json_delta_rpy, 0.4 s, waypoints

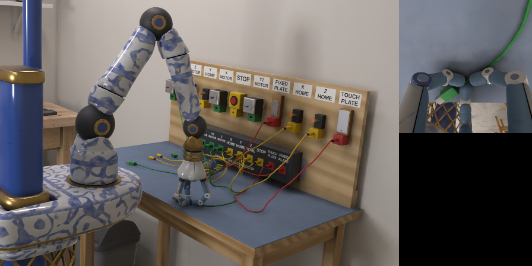R 323 -137 -1, 0 0 -100, -49 -87 1, 8, tips 0 -10 132, 14 8 130, -8 5 132. Base. Camera -689 -1252 582, 66 71 -23, 74 -67 7

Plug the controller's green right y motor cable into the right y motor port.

{"arm": {"position": {"x": -0.1, "y": 0.5, "z": -0.2}, "rotation": {"roll": 0.1, "pitch": 0.1, "yaw": 0.0}, "grip": 0.00, "thumb": {"thumb_x": 0.0, "thumb_y": 6.1, "thumb_z": -3.3}, "index": {"index_x": -7.9, "index_y": -4.0, "index_z": -2.9}, "middle": {"middle_x": 8.7, "middle_y": -4.9, "middle_z": -6.8}}}
